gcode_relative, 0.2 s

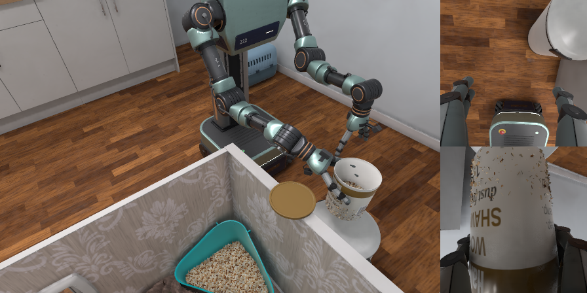R 769 -163 588, 86 33 -39, -37 93 -4, 118, tips 0 -69 147, 12 64 148, -12 68 148. L 609 64 510, 0 0 -100, 0 -100 0, 126, tips 0 75 145, 12 -74 147, -12 -74 147. Camera 1055 -756 1277, -65 36 -66, 55 83 -9

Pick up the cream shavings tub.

T1 G91 G1 X-2.6 Y-2.0 Z18.6 A-1.5 B1.5 C1.5 S102.7
T1 M100 (middle) 0.0 0.9 -0.1
